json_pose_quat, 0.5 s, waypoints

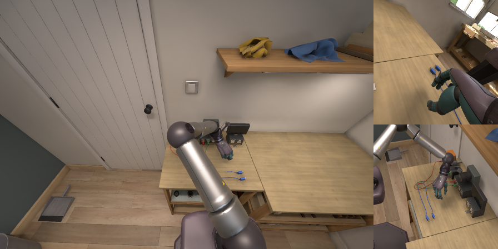R 503 -93 84, 10 -16 -98, -82 -57 1, 36, tips 15 19 125, 24 69 126, 6 71 126, -10 41 66, -21 39 59. Base. Camera 26 157 801, 73 2 -69, 3 -100 0
{"arm": {"position": [0.503, -0.093, 0.084], "rotation": [0.047, 0.883, -0.459, 0.081], "gripper": 0.036, "thumb": [0.015, 0.019, 0.125], "index": [0.024, 0.069, 0.126], "middle": [0.006, 0.071, 0.126], "ring": [-0.010, 0.041, 0.066], "little": [-0.021, 0.039, 0.059]}, "base": [0.000, 0.000, 0.000]}

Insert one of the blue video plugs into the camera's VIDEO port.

{"arm": {"position": [0.433, -0.158, 0.076], "rotation": [0.174, 0.747, -0.636, 0.085], "gripper": 0.026, "thumb": [0.015, 0.026, 0.125], "index": [0.024, 0.067, 0.126], "middle": [0.006, 0.067, 0.126], "ring": [-0.010, 0.040, 0.066], "little": [-0.021, 0.039, 0.058]}}
